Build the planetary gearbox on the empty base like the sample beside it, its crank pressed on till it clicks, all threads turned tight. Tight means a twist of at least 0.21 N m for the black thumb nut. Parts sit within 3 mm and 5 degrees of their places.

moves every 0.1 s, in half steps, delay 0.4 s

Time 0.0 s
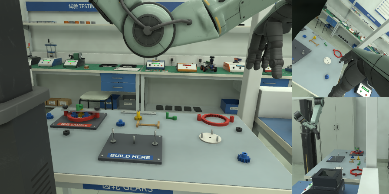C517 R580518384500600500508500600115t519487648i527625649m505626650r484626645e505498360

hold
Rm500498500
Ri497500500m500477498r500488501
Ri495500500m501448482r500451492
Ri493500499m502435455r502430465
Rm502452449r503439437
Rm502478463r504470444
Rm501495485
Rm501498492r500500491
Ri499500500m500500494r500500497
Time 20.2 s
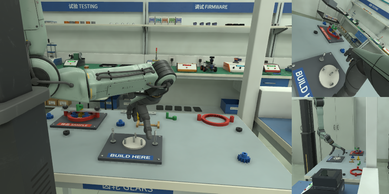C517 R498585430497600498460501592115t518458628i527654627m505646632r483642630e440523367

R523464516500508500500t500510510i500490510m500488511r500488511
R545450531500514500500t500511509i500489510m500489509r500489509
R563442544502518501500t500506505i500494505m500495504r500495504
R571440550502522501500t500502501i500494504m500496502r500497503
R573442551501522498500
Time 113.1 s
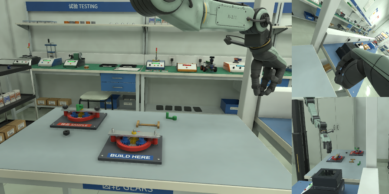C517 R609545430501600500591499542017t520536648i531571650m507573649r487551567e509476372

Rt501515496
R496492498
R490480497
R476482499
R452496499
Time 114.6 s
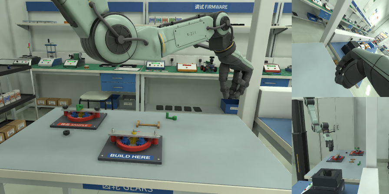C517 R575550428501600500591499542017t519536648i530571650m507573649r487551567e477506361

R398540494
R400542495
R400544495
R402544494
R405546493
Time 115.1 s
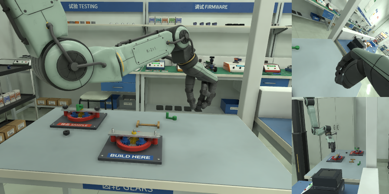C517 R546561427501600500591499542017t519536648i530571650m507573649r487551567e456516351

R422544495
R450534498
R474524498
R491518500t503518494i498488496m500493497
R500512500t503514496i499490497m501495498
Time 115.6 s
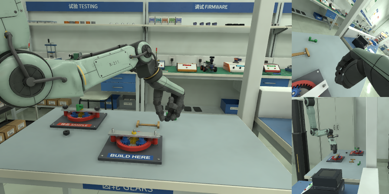C517 R519573427501600500591499542017t519536648i530571650m507573649r487551567e441520340

R500506500
R500502500
hold
hold
R498502499503498504500
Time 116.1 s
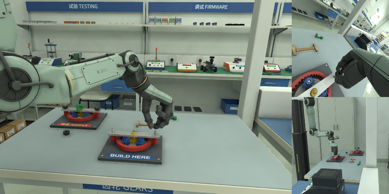C517 R514578426501600500591499542017t519536648i531571650m508573649r487551567e440520338

R497506501504500506500
R498506499503500504500
R500504500502500501500
R498506499
R500508500
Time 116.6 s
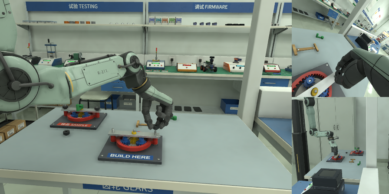C517 R514579427498600502590501543017t519536648i532571650m509574649r487551567e440520338

R500508500
R500506500
hold
R498502499
hold
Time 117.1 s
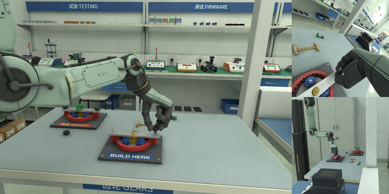C517 R514581427498600502590501543017t519536648i532571650m509574649r487551567e440520338

hold
R500504500
R500506500
R500506500
R500506500
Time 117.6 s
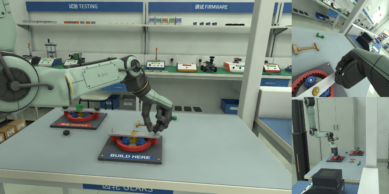C517 R514582427498600502590501543017t519536648i532571650m509574649r487551567e440520338

R500506500
R498504499500504500500t504515496i497490496
R497502501500522500500t504517495i497489496m499494498
R499504502500544500500t504519494i497488495m499492497
R500502500499556502500t505522493i497487495m499491496
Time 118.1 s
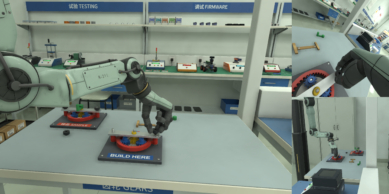C517 R514583427498600502590501543017t519536648i532571650m509574649r487551567e440520338

R498502499499562502500
R500502500498566499500m500492497
R500502500498570499500t504521493
R499502502499574502500
R499502502499580502500
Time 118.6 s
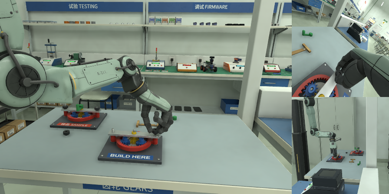C517 R514583427499600504600501504016t519536648i531571650m508573649r487551567e442519344

R500502500497580501500
R500502500497574501500
R500502500499560502500t502513496i499492497m500495498
R500502500499532502500t500502500i500499500m500499500
Rt500499500i500501500m500501500
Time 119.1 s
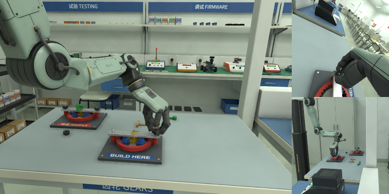C517 R514583426502600503578501437017t519536648i530571650m508573649r487551567e450514363

hold
Rt501500500i499501500m500501500
Rt501500500i499501500m500501500
Rt501498500i500502500m500503500
R500500500i500502500
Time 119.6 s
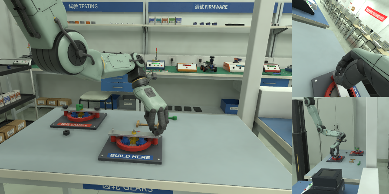C517 R514583426502600502558501418020t519534648i531573650m508574649r487551567e454510372

hold
Rt500500499
Rt500499500i500502500m500502500r500500501
R500502500496500503500t500496500i500508499m500505500r500498506
R501502498496500505500i500508500r500499506
Rm500504501r500499506
Rr500499506
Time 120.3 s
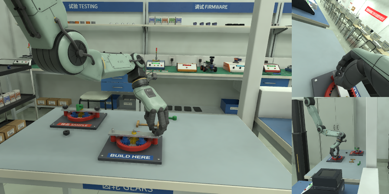C517 R514584426502600502558501419025t520533648i530576650m508578649r487551567e454510372

Rr500499506
Rr500499504
R501502498
R506502492
R516502490498496499500r500500501
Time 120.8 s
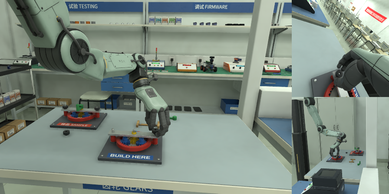C517 R514584426500600500558501419035t519529648i530584650m508583650r487549576e455509373

R532502498498484499500
R545500500500472500500
R545500486500470500500t502506500
R530500470501470498500t501508500
R508500461501468498500t498509500
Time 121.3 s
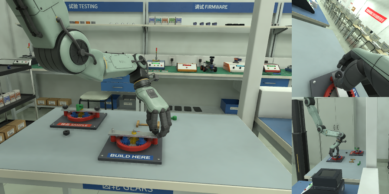C517 R516584425500600500560500420039t518525649i530584650m508583650r487549579e456509372

R485500463500468500500t495507500
R466502479500468500500t493502500
R459502502501468498500t493497500
R464502527499468497500t496494500
R479502543498468499500t498491501
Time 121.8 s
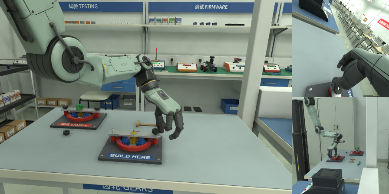C517 R524584420500600500580501441031t525533649i530584650m508583650r487549580e452515359

R501502552500470500500t502493501
R521500548502470501500t505495501
R537498534502470501500t508500500
R546498511503470499500t508505499
R541498489501470498500t505509499
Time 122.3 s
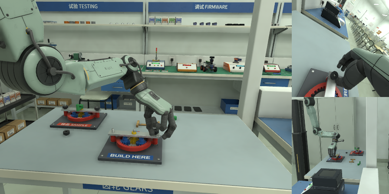C517 R516585424500600499594500467035t512529648i530584650m508583650r487549580e447517355

R526500470501468498500t500510499
R503500462500468500500t495508499
R478502463500470500500t492503499
R461504481500468500500t492497500
R454504502500468500500t494492501
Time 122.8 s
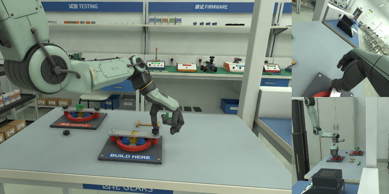C517 R525584429500600500600500495038t527526649i530584650m508583650r487549580e448517352

R458504526500468500500t498489502
R473502545500470500500t501489502
R494500553502470501500t506493502
R516500548502468501500t508499501
R533500532502470501500t507504501
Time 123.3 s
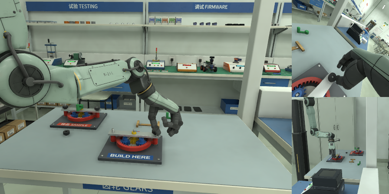C517 R518584424500600499597500525030t514534647i530584650m508583650r487549580e442519342

R539500510502470501500t504509500
R536498486501470498500t499511499
R520498468501468498500t494509499
R499500457500468500500t489504499
R475504461500468500500t490497500
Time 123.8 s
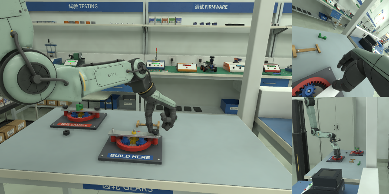C517 R520585435499600500586501552044t524520650i530584650m508583650r487549580e447518347

R457504479500468500500t493492501
R448504501500468500500t498489502
R452504525500470500500t502490502
R469502540501470503500t506494501
R494500548501468503500t508500500
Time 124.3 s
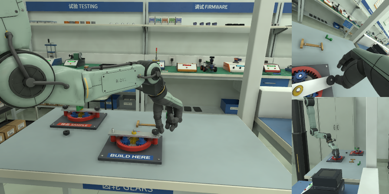C517 R521584428500600500567500574027t517538647i530584650m508583650r487549580e443519340

R515498543502470501500t507505500
R531498528502470501500t504510499
R539498508500468500500t498512499
R535498484501468498500t492511498
R524498465503468499500t489506499
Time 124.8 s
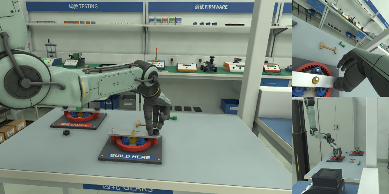C517 R513585435500600500542500591047t521517650i530584650m508583650r487549580e447519344

R499502453500468500500t488497500
R474504458499468502500t492492502
R450504475499468502500t495489503
R444502497499468502500t501489503
R450504520499468502500t507493502
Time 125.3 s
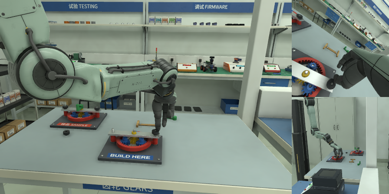C517 R520584434500600501515499599025t521540646i530584650m508583650r487549580e454517347

R465502530499474502500t510501501
R482500522499486502500t509508500
Rt505511499
Rt502511498
Rt500508498
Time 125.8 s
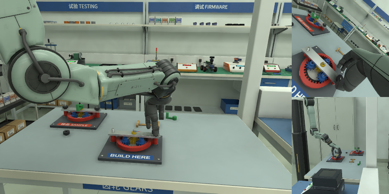C517 R509584431500600500486500599047t514518650i530584650m508583650r487549580e453517347

R498500495t499505499
R495502484t498500500
R496500476t498498501
R510500471
R526500475
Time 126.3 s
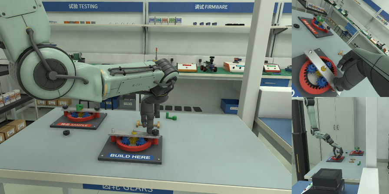C517 R507584433500600500482500598034t522531648i530584650m508583650r487549580e454517348

R535500484500500500500t499499500
R534500494500492500500
R518500500500470500500
R504500500500446500500
R500500500498426499500
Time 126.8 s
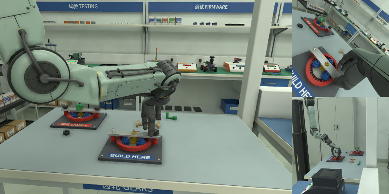C517 R510584427500600500482500598035t520529649i530584650m508583650r487549580e454517346

R500500500498420499500
R500498500499430502500
R500498500499446502500t500503500i500497500m500497500
R498498499500472500500t500506500i500494500m500494500
hold
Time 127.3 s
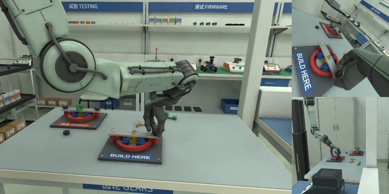C517 R513585426501600500440500580036t519528649i530584650m508583650r487549580e469511357

Rt500505500i500494500m500494500
Rt501500500i500494500m500494500
Rt500499500i500494500m500494500
Ri500494500m500494500
Ri500494499m500500499
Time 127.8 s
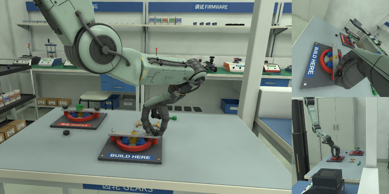C517 R513584426500600500418500557026t519533649i530578650m508578650r487549580e475507362

R500500500t500507499i500497499m500496498r500500499
Rt501516496i499494497m500493496r500500497
Rt502521494i498493497m500490496r500500496
Rt501516496m500492497
R500498500500506500500t501516496i499492498m499491497r500500497
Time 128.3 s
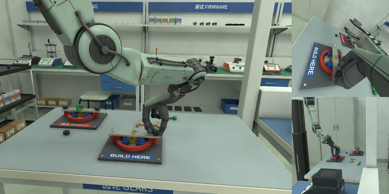C517 R513584426500600500418500557021t519532649i531571650m508573651r487549580e475507362

R502500501500530500500r500500497
R502500501500554500500r500500497
R500500500500572500500t501517495i498492497m500490496r500500497
R502500501500582500500t501520494i498490496m500489495r500501497
R502500501501580498500t502522493i498489496m500488495r500501497
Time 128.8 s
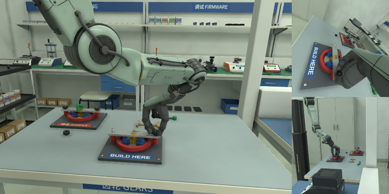C517 R513584426500600500421500561018t520535649i531571650m508573650r487549575e473508360

R502500501501574498500r500501497
R500500500501570498500r500501497
R500500500501564498500
R501500498500558500500
R501500498500554500500r500501499
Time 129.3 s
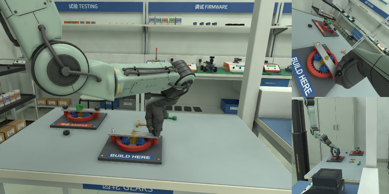C517 R513585427499600500480500598017t520535649i531570650m509573650r487550570e455517346

R500500500501552498500
R500498500501550498500
R501498498500548500500
R501500498500548500500
R501500498498548499500
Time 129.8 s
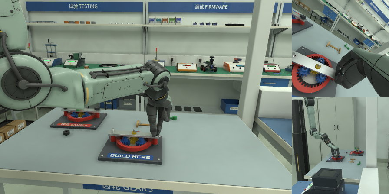C517 R514585427500600500537500593017t520535649i531570650m509573650r487551568e443520339

R501498498498548499500
R501498498500548500500t502520494i498491497
R501500498500548500500
R501500498500550500500t503521494
R501498498499554502500t503515496i498493498m499490496
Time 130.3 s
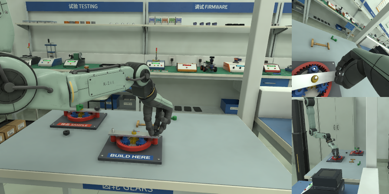C517 R514585427500600500575500567017t519535649i531570650m509573650r487551567e439520337

R501500498499558502500
R501500498500560500500t503516496
R499500497500564500500t504516496
R499500497499572502500t505518495m499489495
R499500497499574502500t507521494i498492497m499487495
